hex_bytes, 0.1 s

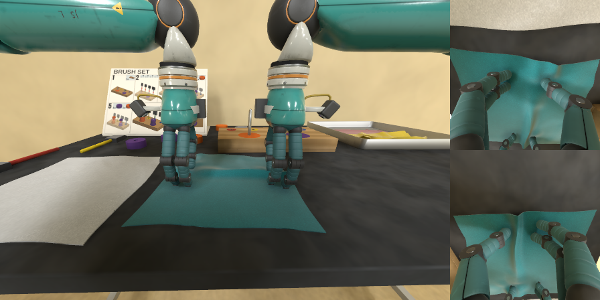R 96 137 253, 0 100 -1, -3 -1 -100, 37, tips 0 -33 146, 12 27 147, -12 17 147. L -76 137 264, -1 100 0, 4 0 100, 49, tips 0 35 146, 12 -30 147, -12 -32 147. Base. Head 0 20. Camera 155, 0 34 94, 100 0 0

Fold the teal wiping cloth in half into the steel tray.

7FA7FB806800800800BCF8008008008008008008007EE800800800800800800800BBF80080080080080080080080C801800800800800800
